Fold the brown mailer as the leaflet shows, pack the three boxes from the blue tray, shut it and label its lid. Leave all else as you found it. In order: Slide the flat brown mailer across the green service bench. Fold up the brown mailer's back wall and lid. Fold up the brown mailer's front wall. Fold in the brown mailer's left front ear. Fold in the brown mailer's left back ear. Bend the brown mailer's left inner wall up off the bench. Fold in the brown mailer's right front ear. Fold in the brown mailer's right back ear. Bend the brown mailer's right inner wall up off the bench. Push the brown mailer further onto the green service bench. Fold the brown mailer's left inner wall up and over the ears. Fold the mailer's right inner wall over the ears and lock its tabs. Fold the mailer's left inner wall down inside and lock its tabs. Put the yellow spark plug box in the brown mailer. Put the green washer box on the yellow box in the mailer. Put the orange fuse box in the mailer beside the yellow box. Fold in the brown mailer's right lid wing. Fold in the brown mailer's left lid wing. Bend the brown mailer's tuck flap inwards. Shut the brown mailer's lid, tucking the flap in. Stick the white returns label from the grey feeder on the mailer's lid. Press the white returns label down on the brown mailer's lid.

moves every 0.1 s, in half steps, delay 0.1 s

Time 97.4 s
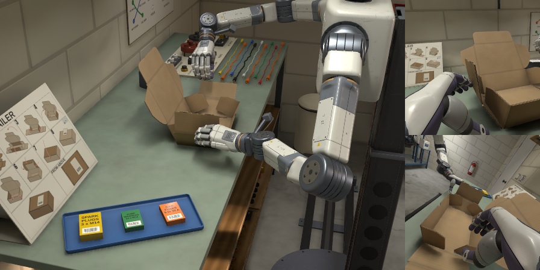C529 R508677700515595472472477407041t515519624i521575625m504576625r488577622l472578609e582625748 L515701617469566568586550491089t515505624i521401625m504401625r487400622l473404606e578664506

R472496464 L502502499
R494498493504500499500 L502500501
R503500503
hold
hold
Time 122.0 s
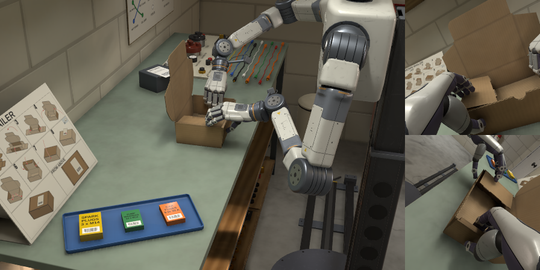C529 R521706693500600501478501402009t515533624i520558624m504558624r488560620l473559609e589626751 L520697640452582532585552496060t515490624i521416625m504415625r488414621l472413609e578687543

Rt500487500i500516501m500515500r500513501l498514501 Lr499508500
Rt500486500i500518501m500516500l499513501 Lr499509500
Ri500516500m500514500l500510500 L500522500499500490500
Rt500497501i501508500m500508500
Ri501498500m500502500
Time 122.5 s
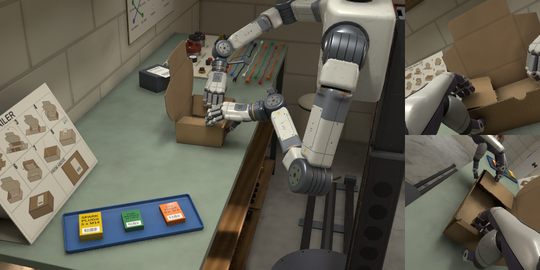C529 R521707693500600501478501402044t515519624i521579625m504577625r488573621l472574609e588626751 L519697640452582532586552496059t515490624i521416625m504416625r488414621l472413609e577687543

Ri500494501m500497501
Ri500494500m500495501 Lm499511499
Lr499509501
hold
R497498503i500498500m500498500 Lr499510501
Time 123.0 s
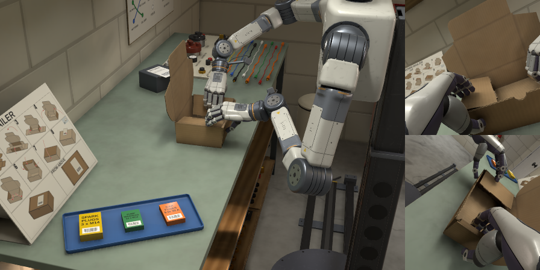C529 R521707693500600501478501402039t515520625i521574625m504574626r488573621l472575609e588626751 L519697640452582532586552496059t515490624i521416625m504416625r487414622l472413609e577687543

R498476507488500501500i500498500
R499454511476500504500i500497500m500498499 Lr500510500
R500442515469500506500m500498499 Lm500510498
R500438515467500507500 Lm500509498
R500440515461500508500
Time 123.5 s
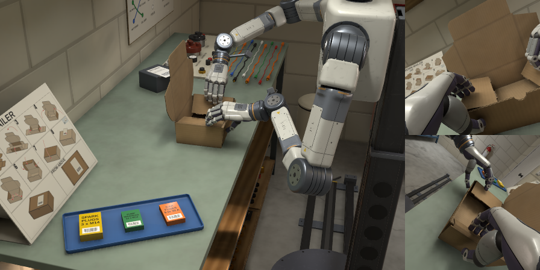C529 R521696695496598482479482404037t515520625i521572626m504572625r488573621l472575609e596626754 L519697640452582532586552496059t515490624i521416625m504417625r487414622l472413609e577687543

R500448516461500508500
R495482528482500503500t500501500i500501500 Lm499508499r500510499
R489516536508500498500m500501500 Lm499507499
R488532526514500496500 Lr500511499
R492528510i500501500 Lm499506499
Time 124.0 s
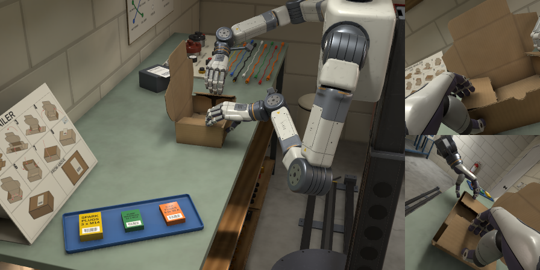C529 R520692700494596472479472406037t516520625i521572625m504573625r488573621l472575609e599627755 L519697641452582532586552496058t515490624i521416625m504418625r487414621l472413609e577687543

R497522503
R498522499t498503499 Lm499506500
R497524497t498504499 Lm499506500r500512500
R497528497t498504499 Lm499506500
Lr500513500
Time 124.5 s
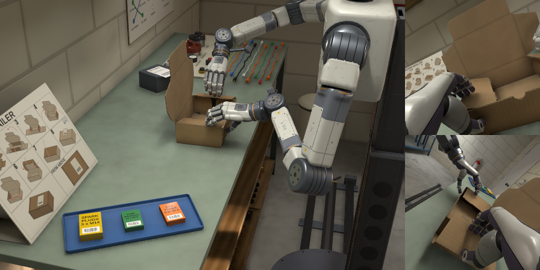C529 R520694701493596473479472406039t516519624i521574625m504573625r488573621l472575609e599628755 L520697641453582532586551495059t515490624i521416625m504417625r487413622l472413609e577687543

R497528495t499507499i500497500m500499500 Lm499506499
Rt499511499i500494500m500498500 Lm500505499r500514499
Rt500514498i499493499m500497499 Lr501515499
hold
Rt499512498m500499500
